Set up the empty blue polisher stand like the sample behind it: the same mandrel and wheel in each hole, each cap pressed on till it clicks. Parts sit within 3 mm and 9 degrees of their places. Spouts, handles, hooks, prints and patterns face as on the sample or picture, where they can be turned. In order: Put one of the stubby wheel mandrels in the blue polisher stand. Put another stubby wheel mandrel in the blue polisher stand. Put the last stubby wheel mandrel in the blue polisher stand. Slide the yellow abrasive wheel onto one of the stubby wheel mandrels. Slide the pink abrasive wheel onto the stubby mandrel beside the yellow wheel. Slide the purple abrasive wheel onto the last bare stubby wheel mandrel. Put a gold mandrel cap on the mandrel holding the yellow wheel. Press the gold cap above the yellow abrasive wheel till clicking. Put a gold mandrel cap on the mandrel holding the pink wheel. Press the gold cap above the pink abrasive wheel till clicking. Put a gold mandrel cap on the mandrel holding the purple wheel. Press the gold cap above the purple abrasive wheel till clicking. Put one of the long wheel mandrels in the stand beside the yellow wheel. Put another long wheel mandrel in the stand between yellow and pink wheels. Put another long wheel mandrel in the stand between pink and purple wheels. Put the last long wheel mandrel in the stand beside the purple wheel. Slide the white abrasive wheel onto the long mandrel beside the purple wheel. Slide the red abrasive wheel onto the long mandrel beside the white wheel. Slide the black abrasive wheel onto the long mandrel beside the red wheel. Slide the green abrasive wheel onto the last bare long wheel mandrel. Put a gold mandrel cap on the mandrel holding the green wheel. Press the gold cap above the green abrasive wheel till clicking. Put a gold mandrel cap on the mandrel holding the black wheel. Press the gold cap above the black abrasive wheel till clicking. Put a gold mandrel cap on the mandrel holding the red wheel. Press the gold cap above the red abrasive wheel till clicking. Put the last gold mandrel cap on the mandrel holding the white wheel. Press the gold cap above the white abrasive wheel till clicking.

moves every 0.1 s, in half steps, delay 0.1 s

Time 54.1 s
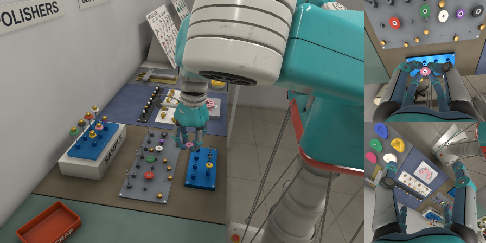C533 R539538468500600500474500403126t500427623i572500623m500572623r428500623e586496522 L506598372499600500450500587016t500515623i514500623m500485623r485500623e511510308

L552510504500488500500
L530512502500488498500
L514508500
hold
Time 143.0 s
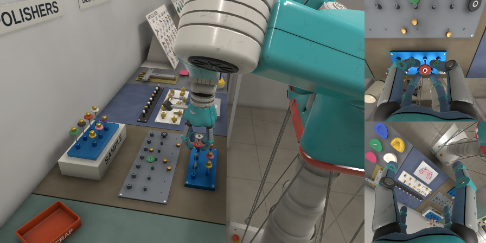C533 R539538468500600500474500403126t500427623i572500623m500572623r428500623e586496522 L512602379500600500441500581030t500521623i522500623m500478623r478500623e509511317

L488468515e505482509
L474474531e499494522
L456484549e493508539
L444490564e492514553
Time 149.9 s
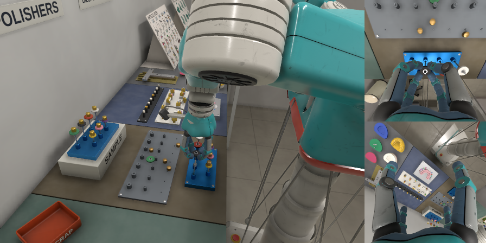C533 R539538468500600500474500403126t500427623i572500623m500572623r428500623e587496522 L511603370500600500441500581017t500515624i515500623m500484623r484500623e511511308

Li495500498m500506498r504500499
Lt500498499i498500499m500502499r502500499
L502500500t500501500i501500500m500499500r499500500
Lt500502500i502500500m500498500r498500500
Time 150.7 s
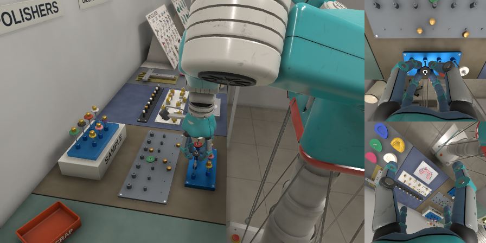C533 R539538468500600500474500403126t500427623i572500623m500572623r428500623e587496522 L511603370500600500441500581023t500518624i518500623m500481624r481500623e511511308

L502494500
L502490498
L500482498t500500499
L500474500
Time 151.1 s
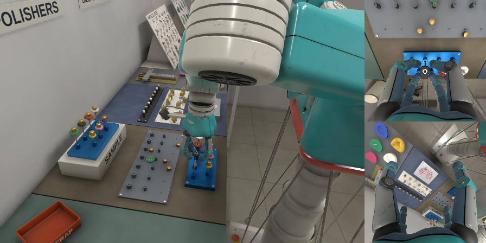C533 R539538468500600500474500403126t500427623i572500623m500572623r428500623e587496522 L511603370500600500441500581028t500521624i520500623m500479624r480500623e511511308

L489470505t500502499i503500500m500498499r497500500
L469470510t500502500
L440476517
L414486526m500499500e491508527
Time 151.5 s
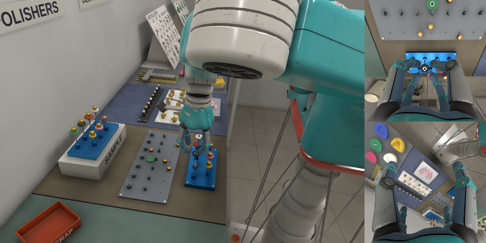C533 R540538468500600500474500403126t500427623i572500623m500572623r428500623e587496522 L508597371500600500441500581030t500522623i522500623m500478623r479500623e512509307

L402500529e485518539
L400512530
L417532524
L446554516
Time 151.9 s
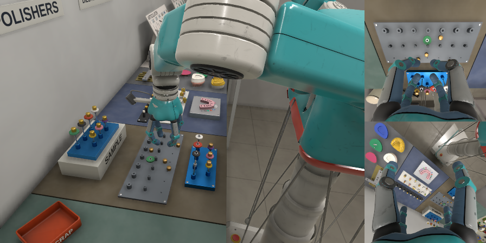C533 R539538468500600500474500403126t500427623i572500623m500572623r428500623e587496522 L487597377500600499441501581032t500523623i523500623m500477623r477500623e509513315

L473558509
L490544503
L498524500
L502508498
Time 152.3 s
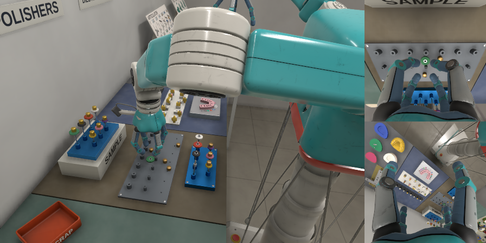C533 R539538468500600500474500403126t500427623i572500623m500572623r428500623e587496522 L479609379500600499441501581032t500523623i523500623m500477623r477500623e506522320

hold
hold
hold
hold
L502508500
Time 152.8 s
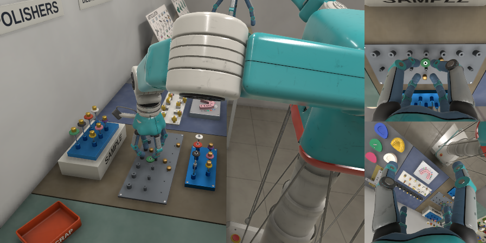C533 R539538468500600500474500403126t500427623i572500623m500572623r428500623e587496522 L479610379500600500441500581032t500523623i523500623m500477623r477500623e506522320

L502518500
L502522500
L500520500
L500514498
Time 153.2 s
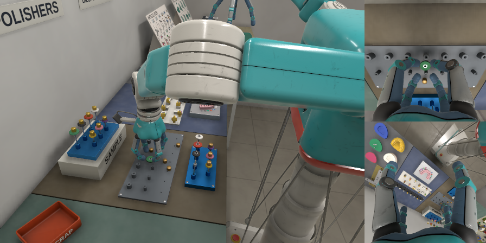C533 R539538468500600500474500403126t500427623i572500623m500572623r428500623e587496522 L479614379500600500441500581032t500523623i523500623m500477623r477500623e506525321

L502508498t500496500i496500500m500504500r504500500
L502506500t500495500i495500500r505500500
L502506500i495500500m500504500
L502504500t500495500i495500500m500505500r505500500
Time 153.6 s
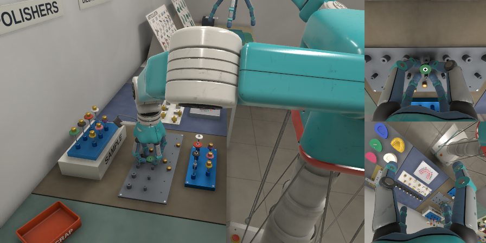C533 R540538468500600500474500403126t500427623i572500623m500572623r428500623e587496522 L479617379500600500441500581025t500519623i520500623m500480623r480500623e505526321

Lt500495500i495500500r505500500
Lt500495500i495500500m500504500
Lt500495500i495500500m500504500r505500500
Lt500498499i497500499m500503499r503500499
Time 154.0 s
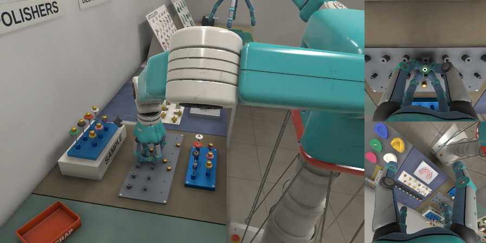C533 R540538468500600500474500403126t500427623i572500623m500572623r428500623e587496522 L479616379500600500441500581018t500515623i516500623m500483623r484500623e505527322

Lt500495497i492500496m500508496r508500496
Li492500495m500509495
Lm500508496
Li493500497m500507497
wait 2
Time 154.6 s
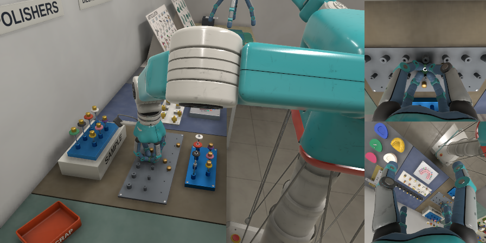C533 R540538468500600500474500403126t500427623i572500623m500572623r428500623e587496522 L479616379500600500441500581011t500511621i513500622m500487621r487500622e505527322

L502498496
L502492496
L500484498
L502472500
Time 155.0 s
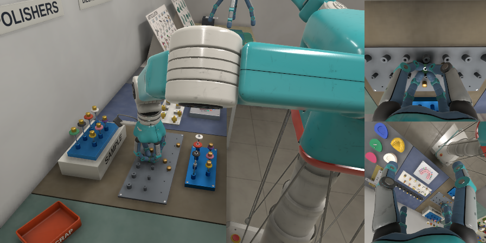C533 R539538468500600500474500403126t500427623i572500623m500572623r428500623e587496522 L479616379500600500441500581011t500511622i513500622m500487621r487500622e505526321

L502456500
L504440498
L509418495
L519406490e517438474
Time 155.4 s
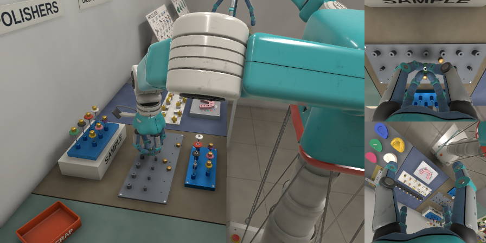C533 R539538468500600500474500403126t500427623i572500623m500572623r428500623e587496522 L479608379500600500441500581011t500512622i513500622m500487621r487500622e506521319

L547422473
L574450456
L587474446
L589492442
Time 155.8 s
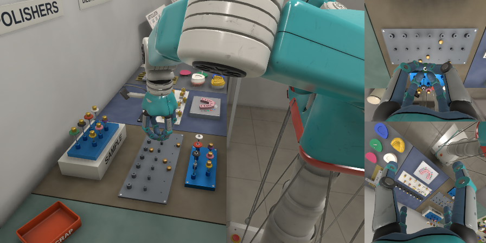C533 R540538468500600500474500403126t500427623i572500623m500572623r428500623e587496522 L489592374499600500441500581011t500512622i513500622m500487621r487500622e511509310

L583502447
L571506458
L550510472e513492477
L528514483
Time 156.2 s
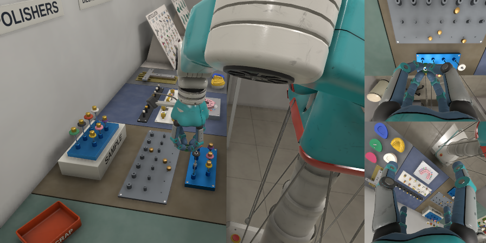C533 R540538468500600500474500403126t500427623i572500623m500572623r428500623e586496522 L506592363499600500441500581011t500511622i513500622m500487621r487500622e516506298

L511508493
hold
hold
L502498500
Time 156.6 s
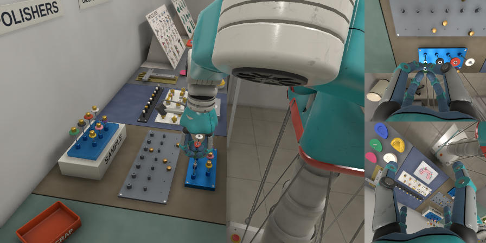C533 R539538468500600500474500403126t500427623i572500623m500572623r428500623e586496522 L509594361500600500441500581011t500511622i513500622m500487621r487500622e517506297

hold
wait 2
L504502498
L504506498
L502508498
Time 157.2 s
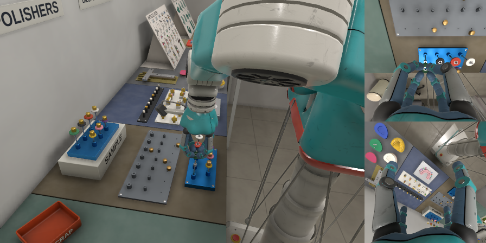C533 R540538468500600500474500403126t500427623i572500623m500572623r428500623e586496522 L510595361500600500441500581011t500511622i513500622m500487621r487500622e517506297

L502508500
L502508500
L502506500
L500506498
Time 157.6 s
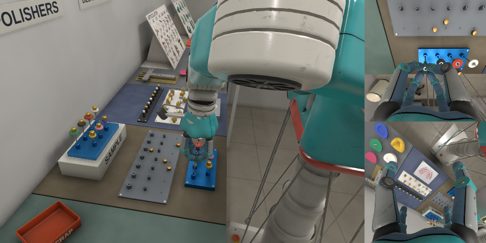C533 R539538468500600500474500403126t500427623i572500623m500572623r428500623e586496522 L510597361500600500441500581011t500511622i513500622m500487621r487500622e516507298

L500508498
L502508500
L502508500
L498506500
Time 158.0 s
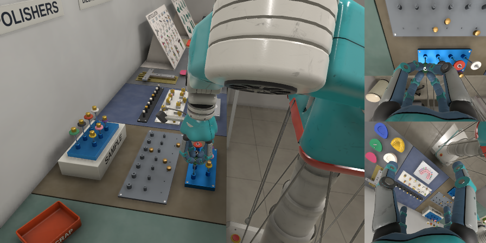C533 R539538468500600500474500403126t500427623i572500623m500572623r428500623e586496522 L510599361500600500441500581011t500511622i513500622m500487621r487500622e515508298

L496506500
hold
hold
hold
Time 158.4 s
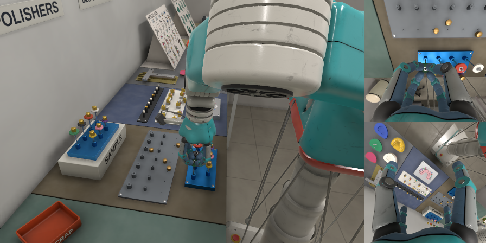C533 R539538468500600500474500403126t500427623i572500623m500572623r428500623e586496522 L509601361500600500441500581011t500511622i513500622m500487621r487500622e515509298

L502498500t500498499i495500497m500503498r505500497
L502500500t500502500i500500499m500499500r501500499
Lt500508501i506500500m500494501r495500500
Lt500510501i509500501m500491502r492500501
Lr491500502
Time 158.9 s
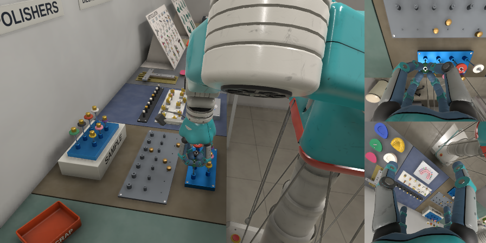C533 R539538468500600500474500403126t500427623i572500623m500572623r428500623e586496522 L509601361500600500441500581017t500516622i515500622m500485622r485500621e515510299

Lt500504501r494500501
hold
L500494500r499500500
L502488500
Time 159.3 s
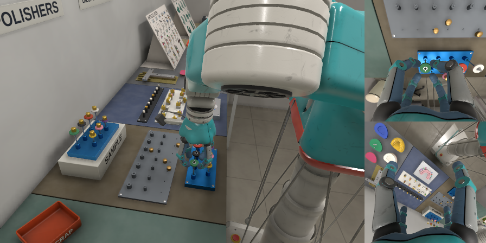C533 R539538468500600500474500403126t500427623i572500623m500572623r428500623e586496522 L509601361500600500441500581029t500522623i522500623m500479623r478500623e515510299

L502478500
L502470502t500495500i496500500m500504500r503500500
L496468518500498500500m500505500r504500500
L489472539i496500500r504500500
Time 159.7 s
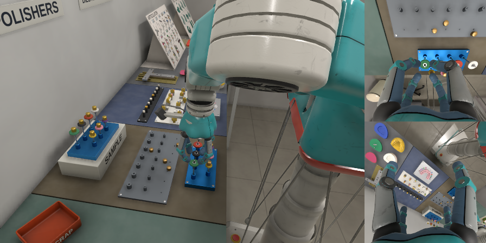C533 R540538468500600500474500403126t500427623i572500623m500572623r428500623e586496522 L509596361500600500441500581026t500519623i521500623m500480623r479500623e516508298

L482482566500496500500t500497499i497500499m500504499r503500499
L478490586500496500500t500494497i492500497m500508496r508500497
L474496596500496500500t500500499i499500500m500501500r501500500e475508590
L475502594500496500500t500502501m500498501r500500501e481510592
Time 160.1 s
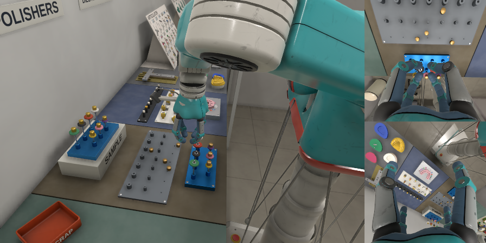C533 R539538468500600500474500403126t500427623i572500623m500572623r428500623e586496522 L505593377500600500439500579014t500514622i515500622m500486621r485500622e512507309

L478520586500496500500
L481540574500496500500m500498501
L486556549502496500500
L493560521
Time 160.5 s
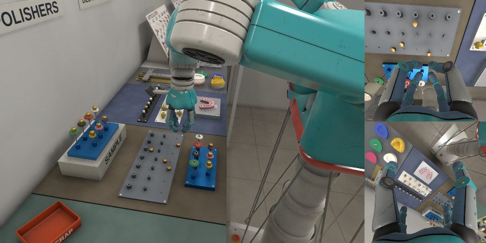C533 R539538468500600500474500403126t500427623i572500623m500572623r428500623e586496522 L500600394501600499436501577020t500517623i516500623m500484623r483500623e508512328

L500546504500496502500
L502528500500496502500
L502512500
hold
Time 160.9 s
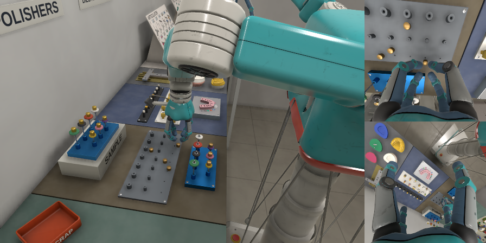C533 R540538468500600500474500403126t500427623i572500623m500572623r428500623e586496522 L499609396500600499434501576020t500517623i517500623m500483623r483500623e506519333

hold
hold
hold
L502510500
L502524500
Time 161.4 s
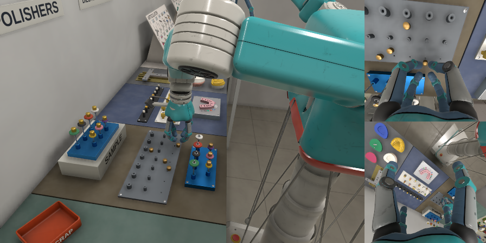C533 R539538468500600500474500403126t500427623i572500623m500572623r428500623e587496522 L499610396500600500434500576020t500517623i517500623m500483623r483500623e506520333

L502528498
L500524498
L500516500
L502508500t500495500i497500500m500504500r504500500
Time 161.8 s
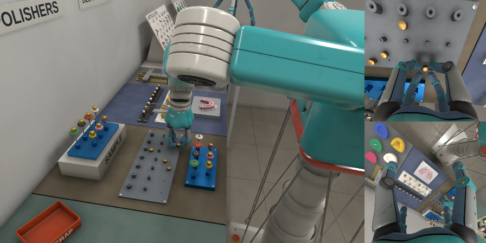C533 R539538468500600500474500403126t500427623i572500623m500572623r428500623e587496522 L499616396500600500434500575020t500517623i517500623m500483623r483500623e506523334

Lt500494500i496500500m500505500r505500500
Lt500494500m500503500
Lt500494500i496500500m500500499r505500500
Lt500494500i496500500r505500500
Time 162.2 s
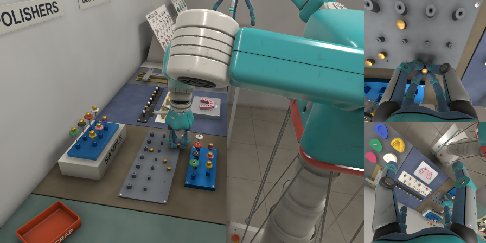C533 R540538468500600500474500403126t500427623i572500623m500572623r428500623e587496522 L499616396500600500434500576013t500511623i513500623m500485624r487500623e506524334

Lt500494500i496500500r505500500
Lt500499500i497500500r502500500
Lt500497497i495500497m500507497r505500497
Lm500508497r506500496
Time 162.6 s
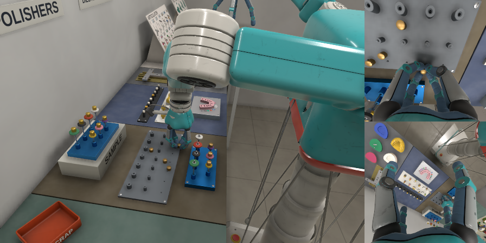C533 R540538468500600500474500403126t500427623i572500623m500572623r428500623e587496522 L499616396500600500434500576010t500508624i511500624m500484623r490500624e506524334

Lr505500497
Lm500505498
hold
hold
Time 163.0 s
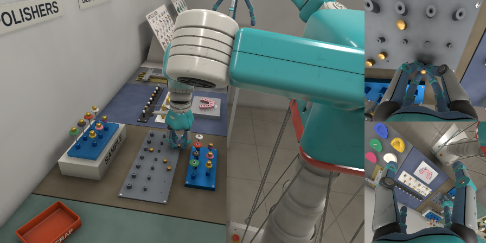C533 R539538468500600500474500403126t500427623i572500623m500572623r428500623e587496522 L499616396500600500434500576009t500507622i511500623m500485623r491500623e506524334

L502486500t500498499
L502474500
L500458500
L502442498500502500500
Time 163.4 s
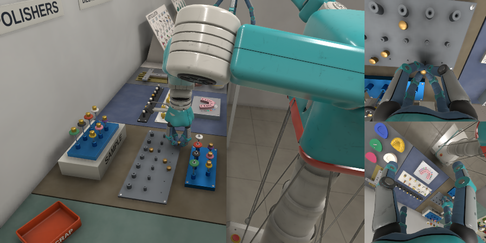C533 R539538468500600500474500403126t500427623i572500623m500572623r428500623e587496522 L499613396500600499435500576009t500507622i511500623m500485623r491500623e506523334

L503418490500504500500
L509404479500504498500e514436465
L516420450500504500500e515444441
L526446420500504500500e518456418
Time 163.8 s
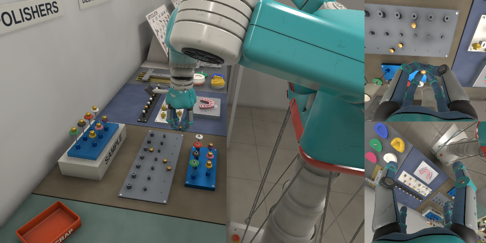C533 R539538468500600500474500403126t500427623i572500623m500572623r428500623e587496522 L500598394500600500436500577009t500507622i511500623m500485623r491500623e508512329

L530474401500504500500
L530492397500504500500
L530502403498504500500
L526506417
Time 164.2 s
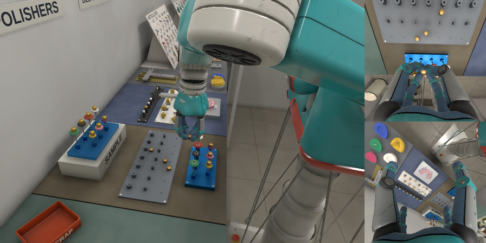C533 R539538468500600500474500403126t500427623i572500623m500572623r428500623e587496522 L506592372500600500439500579009t500507622i511500623m500485623r491500623e512506309

L517510442500504498500
L510514469
L505510489498502500500t500498500i495499498m501506498r504499498
hold
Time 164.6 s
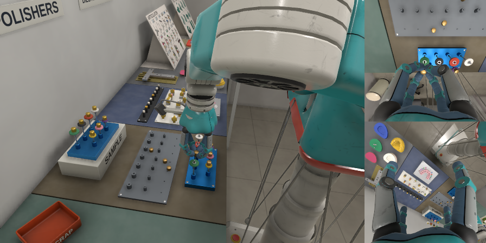C533 R540538468500600500474500403126t500427623i572500623m500572623r428500623e587496522 L510594361500600500441500580009t500507622i511500623m500485623r491500623e516506297

hold
hold
hold
L500498500
